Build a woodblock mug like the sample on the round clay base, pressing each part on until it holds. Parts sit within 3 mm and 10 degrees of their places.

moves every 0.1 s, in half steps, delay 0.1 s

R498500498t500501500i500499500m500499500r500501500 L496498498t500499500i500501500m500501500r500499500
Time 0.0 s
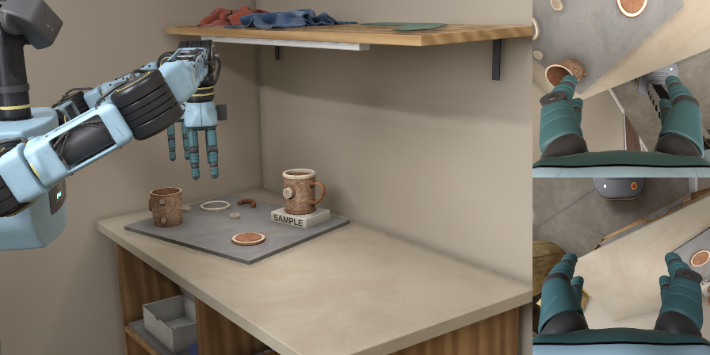C514 R461586623500600500487500599112t519434631i519566631m481566631r481434631e446543548 L437597723500600500513500401112t519566631i519434631m481434631r481566631e367572736

R502500494t500512500i500488500m500488500r500512500 L500498498500512500500t500495502i500508503m500508503r500492503
R509502487 L506500496500532500500t500479505i500533506m500533506r500467506
R520506475t500511500i500489500m500489500r500511500 L514502501500558500500t500492503i500513504m500513504r500487504
R529508468t500511499i500490499m500490499r500510499 L519504510500580500500t500477502i500536501m500536501r500464501
R535512461t500511500i500489500m500489500r500510500 L516508525500596498500t500501499i500500499m500500499r500500499
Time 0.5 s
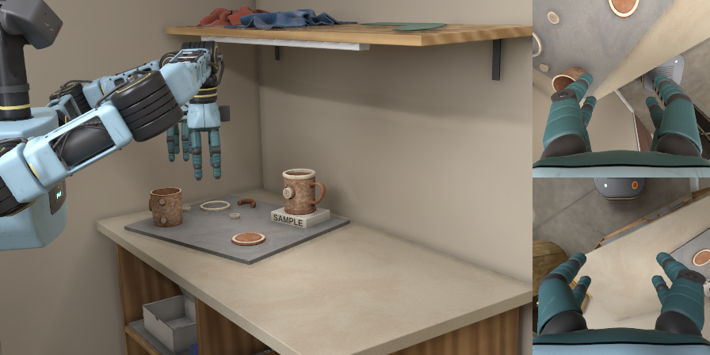C514 R464587620500600500487500599087t519449631i519552632m481552632r481448632e446544546 L439598724499600500486500401078t519550635i519456637m481456637r481543637e366563735

R541514457t500511500i500489500m500489500r500511500 L509516545500604498500t500484499i500525497m500525497r500475497
R541514459t500512500i500489500m500489500r500511500 L493524570500608498500t500517496i500473495m500473495r500527495e509594509
R537512463t500511500i500489500m500489500r500511500e503508484 L475534590502608500500t500516496i500474495m500474495r500526495e508626505
R529508468t500512500i500489500m500489500r500511500 L456544605502604500500e492620497
R522506474t500512500i500488500m500488500r500512500 L439554618502598500500e469586492
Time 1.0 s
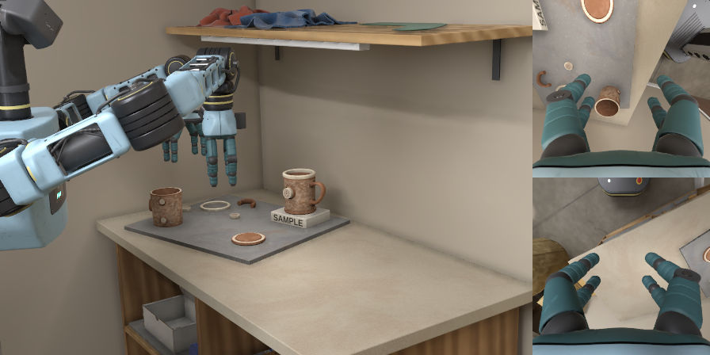C514 R472590613499600500487500599053t519467631i519536631m481536631r481464631e447547541 L438603738501600500423500437101t519560632i519443633m481443633r481557633e367579735

Rt500512500i500488500m500488500r500512500 L426558623502592502500e455556490
R505502488t500512500i500488500m500488500r500512500 L422562624504586502500e453536490
Rt500506500i500488500m500488500r500513500 L423570618504580502500e455532488
Rt500505500i500494500m500494500r500506500 L427580609504574500500
Rt500501499i500497499m500497499r500503499 L441582584504562500500
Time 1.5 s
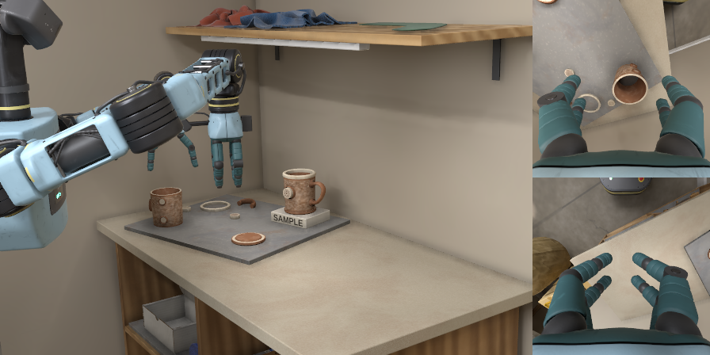C514 R474590611500600500487500599022t519481631i519520632m481520632r481480632e447547540 L424617762501600499400501492107t519562631i519438631m481438631r481562631e358589733

Rt500510497i500487496m500487496r500512496 L460576553504544500500
Rt500501500i500497500m500497500r500503500 L478556526504526502500
L489534509
L496514502502506500500
hold
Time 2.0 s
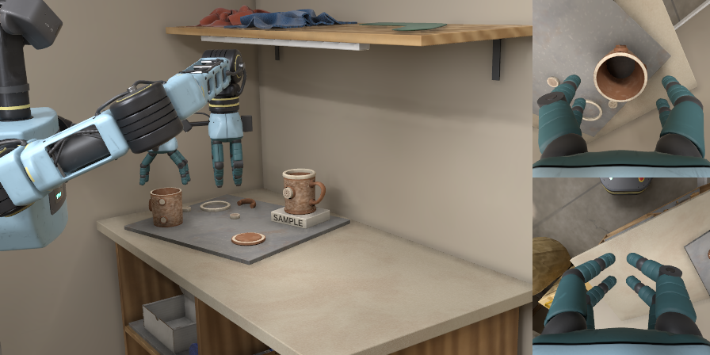C514 R474590611500600500487500599016t519484631i519516631m481516631r481484631e447547540 L419628770500600500401500513107t519562631i519438631m481438631r481562631e355593732

Rr500499500
Ri500501500m500501500
hold
hold
R496498496 L496496496
L496496494
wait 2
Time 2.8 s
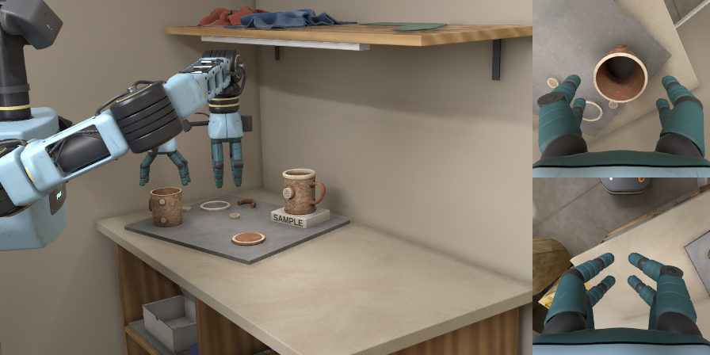C514 R474590611500600500487500599017t519483631i519517631m481517631r481483631e447547540 L419628769500600500401500514107t519562631i519438631m481438631r481562631e355593731

hold
L499514492t500498500i500502500m500502500r500498500
L499532488502498502500t500489502i500516503m500516503r500484503
L499540488t500497500i500503500m500503500r500497500
L499538492t500487502i500521503m500521503r500479503
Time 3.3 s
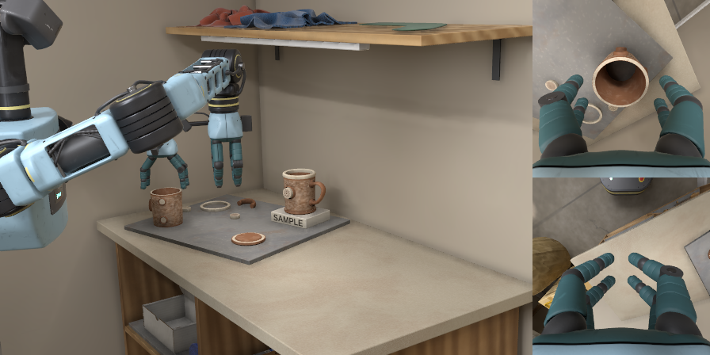C514 R474590610500600500487500599017t519483631i519517631m481517631r481483631e447547540 L419632768499600501401499513092t519555632i519447633m481447633r481553633e354595731

L498534496t500503499i500495498m500495498r500505498
L498530498r500506498
L498522498i500489497m500490497r500510497
Li500495498
Lm500498499r500502499
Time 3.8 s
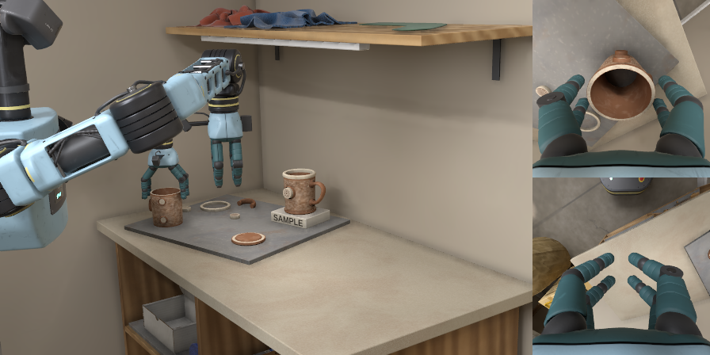C514 R474590611500600500487500599017t519483631i519517631m481517631r481483631e447547540 L419638768499600501401499513099t519557631i519442631m481442631r481558631e354596730

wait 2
Lt500489499i500513500m500513500r500487500
Lt500489500
Lt500489499i500513500m500513500r500487500
Lt500496501i500507501m500507501r500494501
Lt500484500i500526499m500526499r500474499
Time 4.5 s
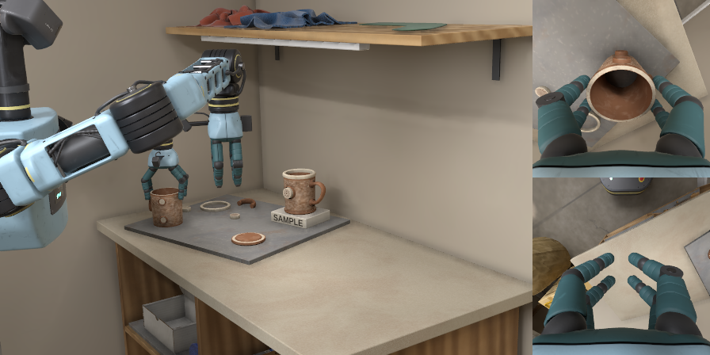C514 R474590610500600500487500599017t519483631i519517631m481517631r481483631e447547540 L419638768499600501401499513076t519546631i519454631m481453631r481547631e354596730

Lt500468495i500548489m500548489r500452489
Lt500459490i500559478m500560478r500439478
Lm500560478
L498486498t499462491i500558478
L498468498
L514444495500490498500
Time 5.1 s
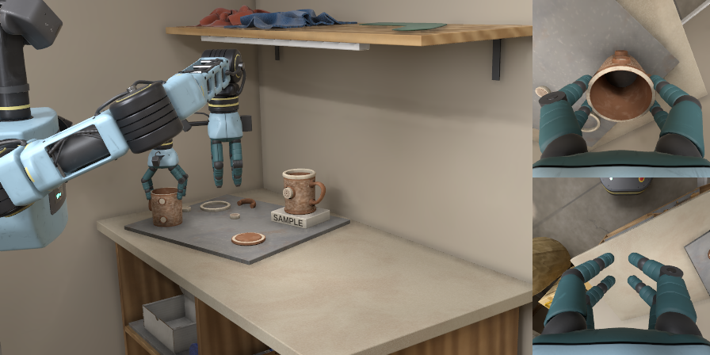C514 R474590611500600500487500599017t519483631i519517631m481517631r481483631e447547540 L419636768499600501401499513071t519543631i519456631m481454631r481545631e354596730

L543428487500472500500e536446523
L580424476500454500500e556414530
L609434464500444500500e572378532
L628448454500438500500e586342523
L633460446500434498500
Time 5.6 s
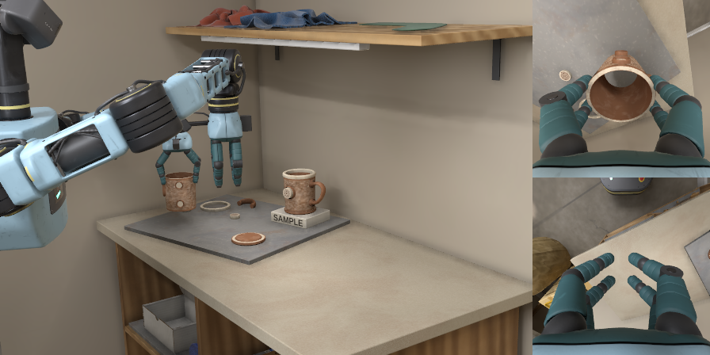C514 R474590611500600500487500599017t519483631i519517631m481517631r481483631e447547539 L435624763499600501401499484071t519543631i519455631m481454631r481545631e365578735

L634470434500432498500
R496498496 L634476424498430496500
L633482410498426496500
L628488400498424496500
L615494387500420498500
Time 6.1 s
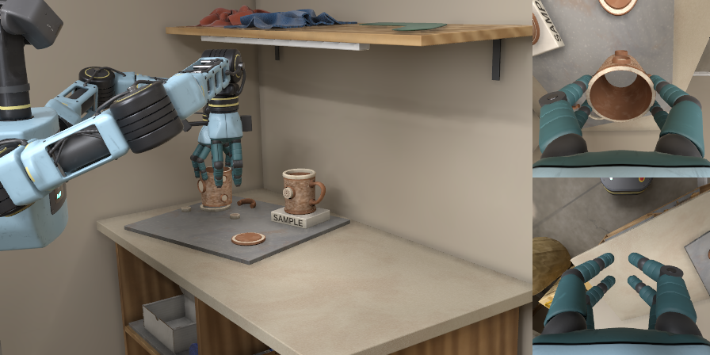C514 R474590610500600500487500599017t519483631i519517631m481517631r481483631e447547539 L462619749499600500421499439071t519543631i519456631m481454631r481545631e389554730

L600500373500414498500
L577514368498410498500
L550534368498408498500
L526550392498420498500
L511558431498442498500
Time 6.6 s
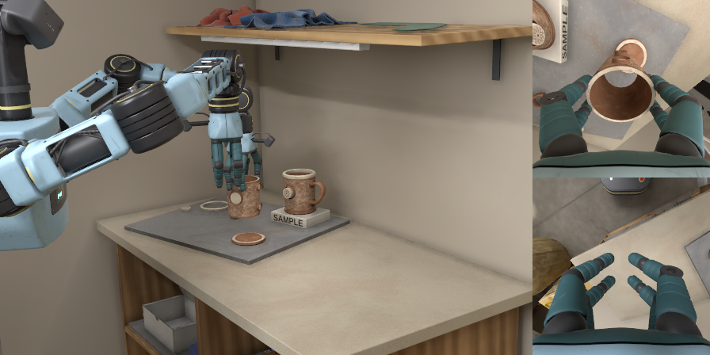C514 R474590610500600500487500599017t519483631i519517631m481517631r481483631e447547539 L478624724499600500470499404071t519543631i519456631m481454631r481545631e404548721

L503550464498468498500
L499532486
L496512494500494498500
hold
hold
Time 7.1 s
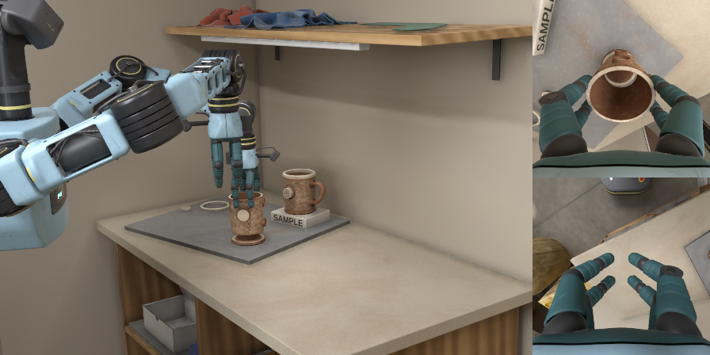C514 R474590611500600500487500599017t519483631i519517631m481517631r481483631e447547539 L478631720500600499485499401071t519543631i519456631m481454631r481545631e406550720

L496496498500500500500
L498498498
L498502500
L500506500500500502500
L500508500
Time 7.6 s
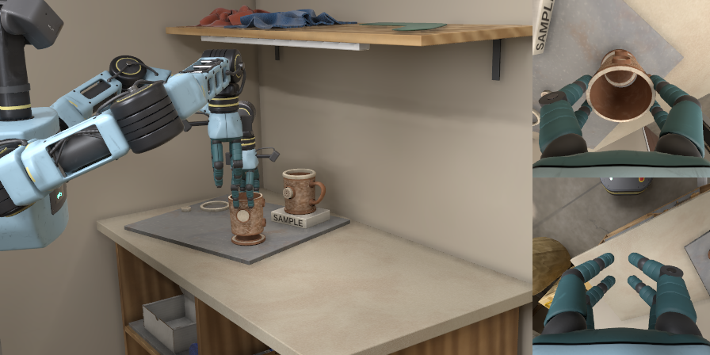C514 R474590610500600500487500599017t519483631i519517631m481517631r481483631e447547539 L478631720500600499485499401071t519543631i519456631m481454631r481545631e406550720

L500508500502500502500
L500508500
L500508500
L500508500
L498508498500500502500
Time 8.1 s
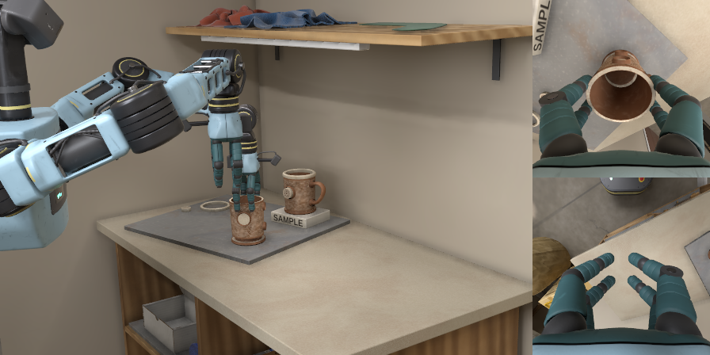C514 R474590610500600500487500599017t519483631i519517631m481517631r481483631e447547539 L479634721498600499485499401071t519543631i519456631m481454631r481545631e408551719

L498510498
L498510498
L498512498
L498510498
L498516498
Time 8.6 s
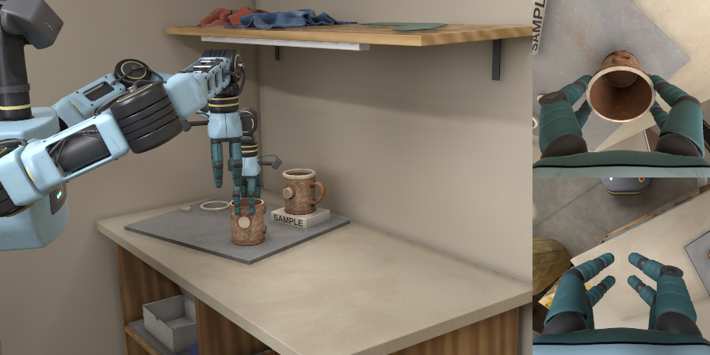C514 R473590610500600500487500599017t519483631i519517631m481517631r481483631e447547540 L479636721498600500485499401071t519543631i519456631m481454631r481545631e409552719

L498520498i501558478m501560478r501441478
L498524498500500500500i501558478m501560478r501441478
L498528500
L498534500
L498536500
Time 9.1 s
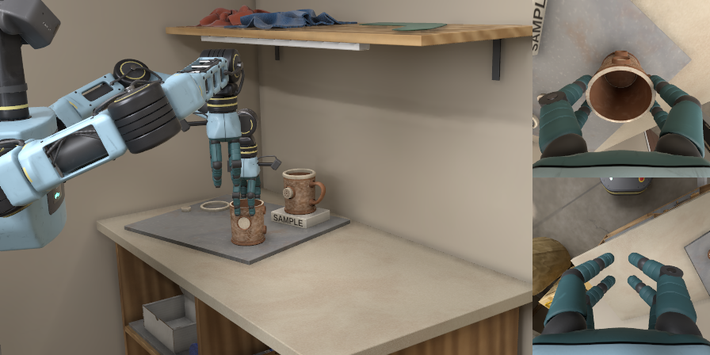C514 R473590610500600500487500599017t519483631i519517631m481517631r481483631e447547540 L479636720499600500485500401071t519543631i519455631m481453631r481545631e409553719

L500500502
L500500502
hold
hold
hold
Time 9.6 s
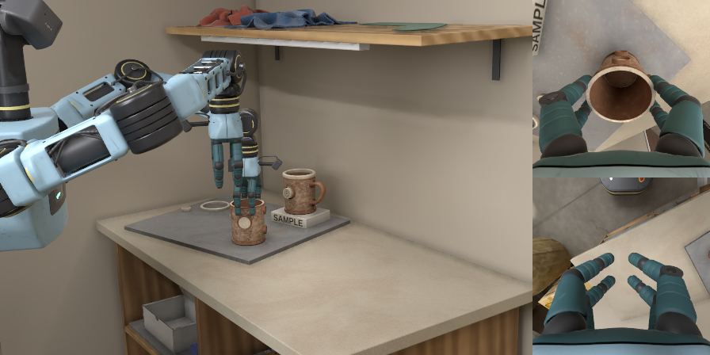C514 R474590610500600500487500599017t519483631i519517631m481517631r481483631e447547540 L479636721498600500485500401071t519543631i519455631m481454631r481545631e409552719

hold
L498502498
Le509492491
Le513486485
L498496498
L498480498e505480486
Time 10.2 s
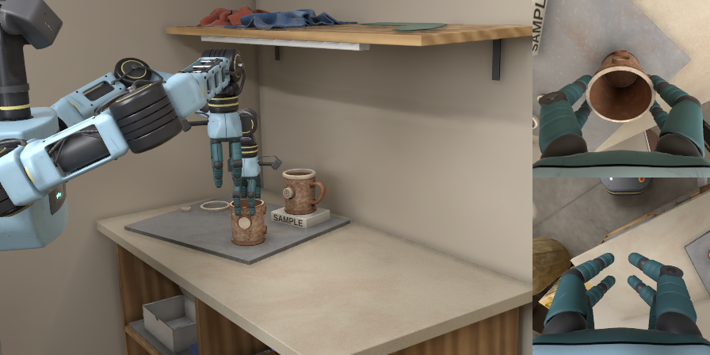C514 R473590610500600500487500599017t519483631i519517631m481517631r481483631e447547540 L479636721498600500485500401071t519543631i519455631m481453631r481545631e410550717

L488456497498506494500
L470430496495518482500
L441418481491530467500
L415422453485542455500
R497500488500498496500 L404440416480548448500
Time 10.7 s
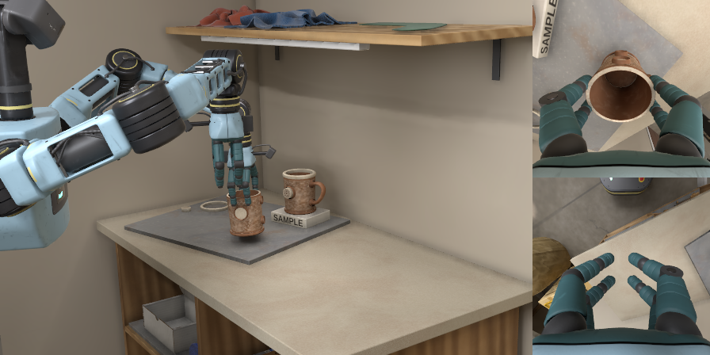C514 R474590610500600500487500599017t519483631i519517631m481517631r481483631e447547539 L474626720509600497475499403071t519543631i519455631m481453631r481545631e392544725

R507506466501492492500 L411462381478550448500
R519512435503488488500 L429480352476550452500e376614551
R534520398503484484500 L449492336475546460500e423602530
R542524371503482482500 L463498329475542464500
R547526355503482482500 L471506331474538470500e487596513
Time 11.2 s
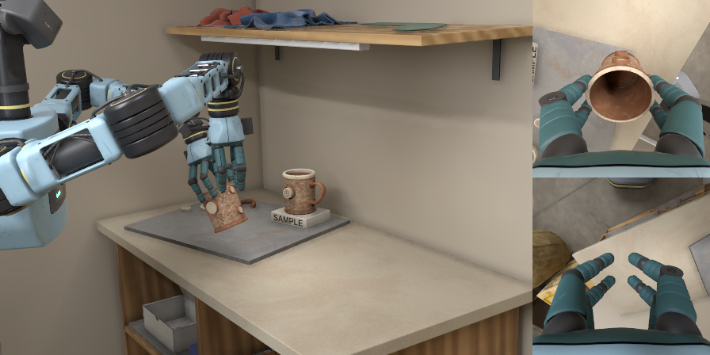C514 R477592600507600501481500598017t519483631i519517631m481517631r481483631e444550526 L460620696537589475445500417071t519543631i519455631m481453631r481545631e367561735

R546526351503484482500 L479510338474534474500e508664507
R546528349503484484500 L486512342476530476500e531702490
R548528349503484484500 L494512343476528476500
R548528345503484484500e431540408 L501512338476526478500
R550528343503484484500e428538418 L507514334475526480500
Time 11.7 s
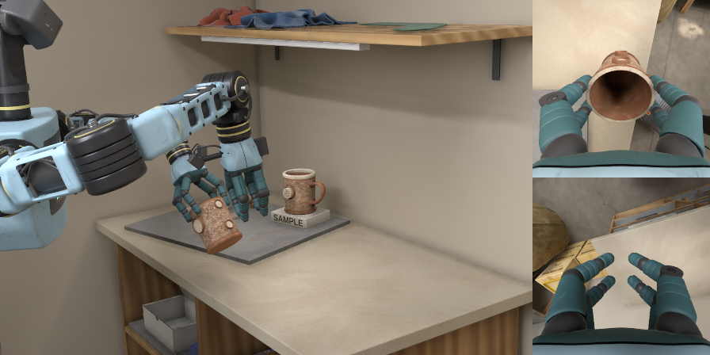C514 R488598570518598507469499595017t519483631i519517631m481517631r481483631e432559503 L457623663544576452427499431071t519543631i519455631m481453631r481545631e373595732

R548530341503484484500e429536430 L509516334477526482500
R548530341505484484500e430534440 L511518336477526482500
R548530343505484484500 L515520339477524484500
R550528345505486484500 L518522341477524484500
R550528345505486484500 L520522343477522486500
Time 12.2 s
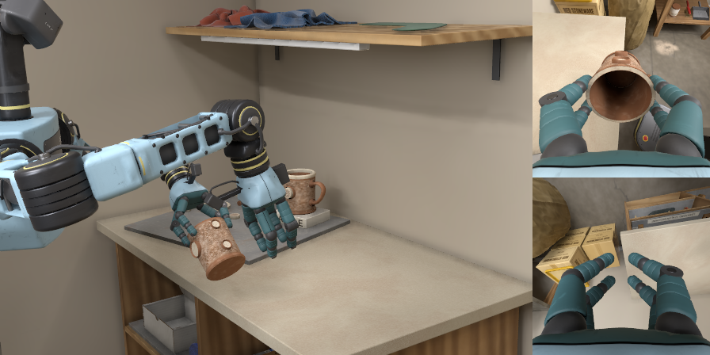C514 R499604538527595514458499591017t519483631i519517631m481517631r481483631e419566491 L460626629543562434416499445071t519543631i519455631m481453631r481545631e388618716

R550528345505484484500 L522524343477522488500
R550528345507484483500 L524526345475522488500
R550528345507484483500 L528526348475522488500
R548526347507484483500 L530526352475522488500
R545524357509484483500 L528524366475522490500
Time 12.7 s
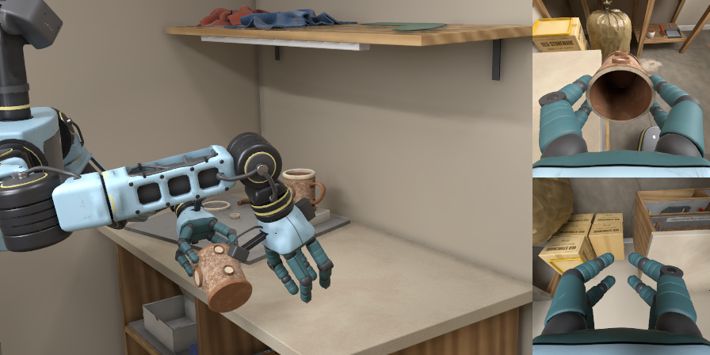C514 R510610507534591523447499585017t519483631i519517631m481517631r481483631e415570489 L466631596535547419409499459071t519543631i519455631m481453631r481545631e400629694

R540520379510482481500 L524520392475522490500
R529516410507484483500 L520516423479518492500
R516508449 L511510459484510495500
hold
hold
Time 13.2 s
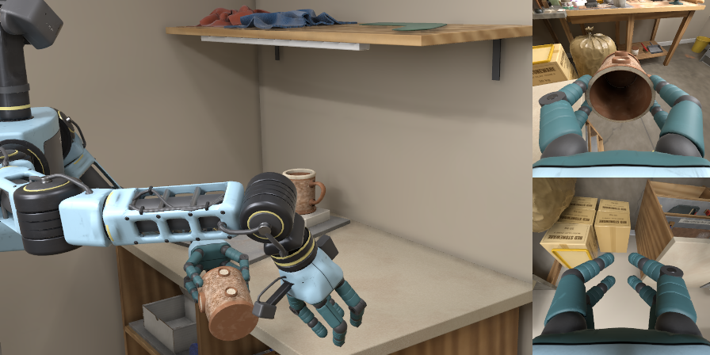C514 R517614486540586532438500579017t519483631i519517631m481517631r481483631e421571492 L470634577526534410404499472071t519543631i519455631m481453631r481545631e405630682

hold
hold
L500498504498500500500
hold
R498496504 L498498504
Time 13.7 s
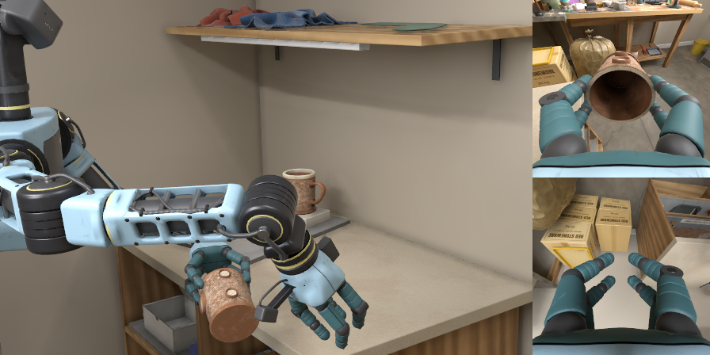C514 R517614486541586531438500579017t519483631i519517631m481517631r481483631e421571492 L471635577526533409404499472071t519543631i519455631m481453631r481545631e405630682

R497496508
R497496508
hold
R498496504
hold
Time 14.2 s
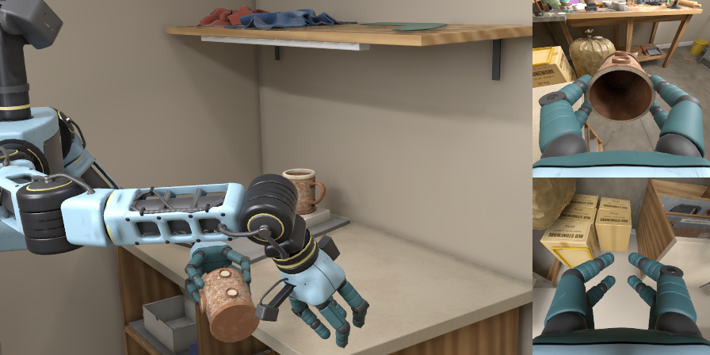C514 R517614486541586531438500579017t519483631i519517631m481517631r481483631e421571492 L471635577526533409404499472071t519543631i519455631m481453631r481545631e405630683

hold
B500500501
B501501505
B502501511
B503502518
B505503525
B506504531
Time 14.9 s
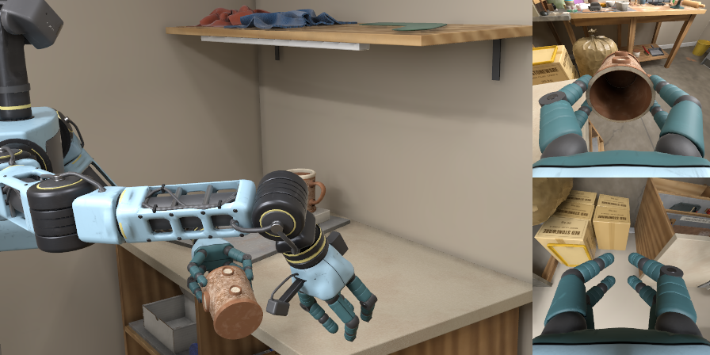C514 R523614494539586533435500576017t519483631i519517631m481517631r481483631e428571497 L472635582530533410405499468071t519543631i519455631m481453631r481545631e402630686

R498498504500500500500 B507505537
B507506543
B509506549
B510507555
B511508559
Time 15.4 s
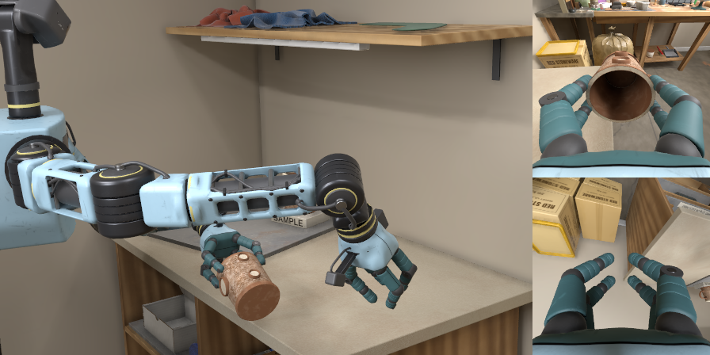C514 R542614525534586539424500565017t519483631i519517631m481517631r481483631e450571514 L478635604544533416411499454071t519543631i519455631m481453631r481545631e392630696

B511508564
B512509568
R494496502 B512510572
B513510575
B514510578
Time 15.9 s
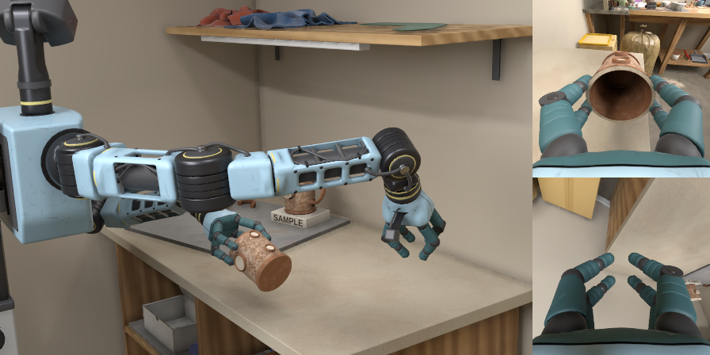C514 R562614580522586546410500544017t519483631i519517631m481517631r481483631e476571547 L481635640563533430426499433071t519543631i519455631m481453631r481545631e373630707

B514511580
B514511582
L496496500 B515511584
B515511585
B515512585
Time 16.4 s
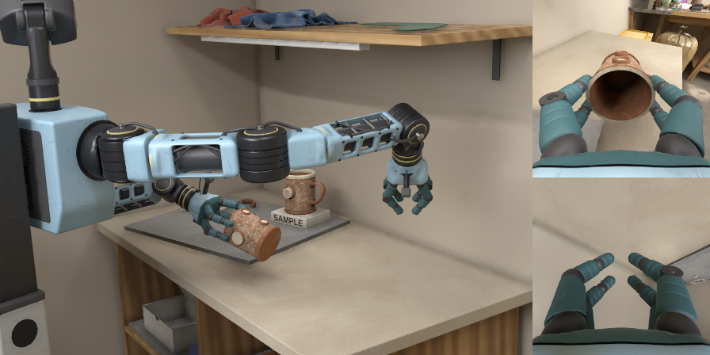C514 R567614651507586551401500514017t519483631i519517631m481517631r481483631e495571593 L471635683582533453450499413071t519543631i519455631m481453631r481545631e347630714

B515511584
B515511584
B514511583
B514511581
B514510578
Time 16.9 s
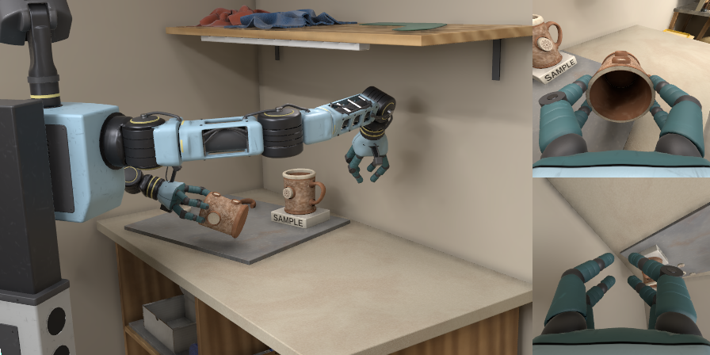C514 R549614721491586551402500482017t519483631i519517631m481517631r481483631e499571644 L448635722592533481480499402071t519543631i519455631m481453631r481545631e321630712

B513510575
B512510571
B512509568
B512508564
B511508559
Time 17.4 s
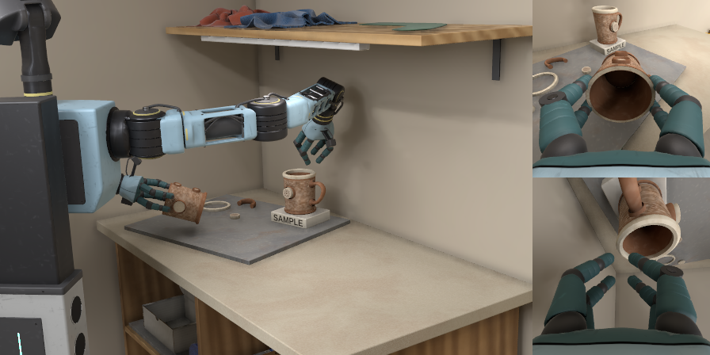C514 R517614775478586546410500456017t519483631i519517631m481517631r481483631e490571686 L419635748594533507507499400071t519543631i519455631m481453631r481545631e300630705

B509507554
B508506549
B508505544
B507505537
B506504531
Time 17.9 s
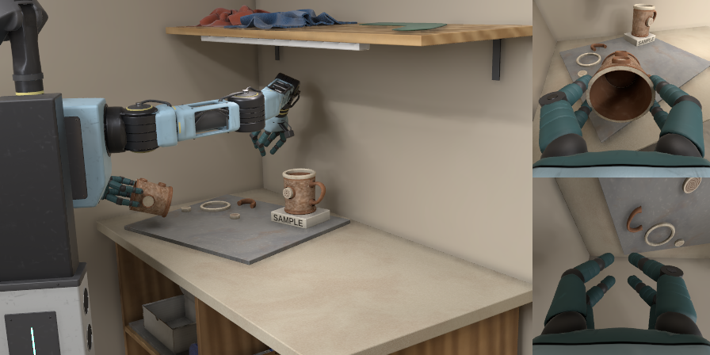C514 R486614806469586541420500440017t519483631i519517631m481517631r481483631e478571712 L395635761591533524526499403071t519543631i519455631m481453631r481545631e287630697

B504503525
B503502518
B502502511
hold
hold
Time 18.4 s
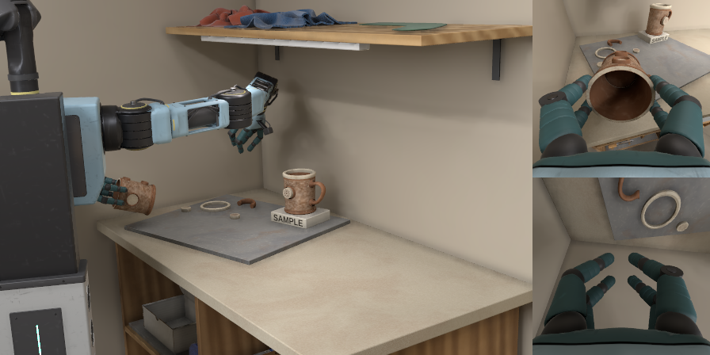C514 R473614816466586539425500434017t519483631i519517631m481517631r481483631e472571720 L385635764589533531533499406071t519543631i519455631m481453631r481545631e283630693

hold
R502530496
R506566496
R510610495
R512634495
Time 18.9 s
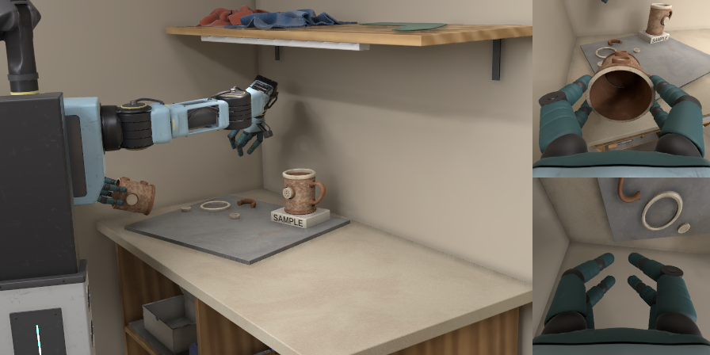C514 R474620816466586539425500434017t519483631i519517631m481517631r481483631e472574720 L385635764589533531533499406071t519543631i519455631m481453631r481545631e283630694

R510630495
R506606494
R500566494
hold
R498510496
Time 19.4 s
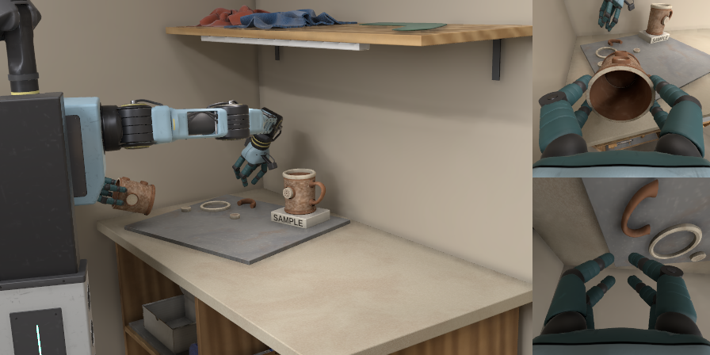C514 R476642815466586539425500434017t519483631i519517631m481517631r481483631e470581722 L385635765589533531533499406071t519543631i519455631m481453631r481545631e283630693

hold
hold
hold
R503508484500504500500
R510520473500508500500
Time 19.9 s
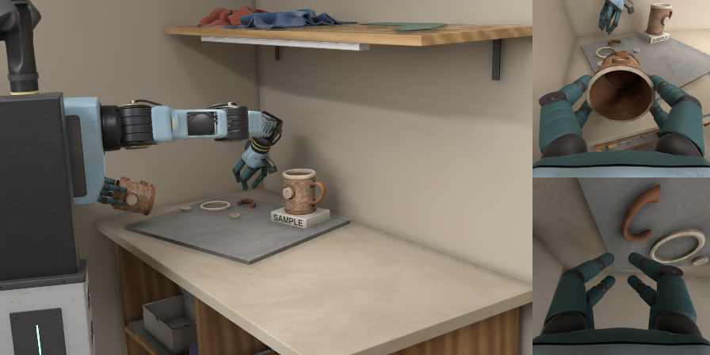C514 R476643815466586539424500435017t519483631i519517631m481517631r481483631e471581722 L385635765589533531533499406071t519543631i519455631m481453631r481545631e283630693

R510534473500508500500
R505542482500506500500
R501548492
R496544496
R498530498
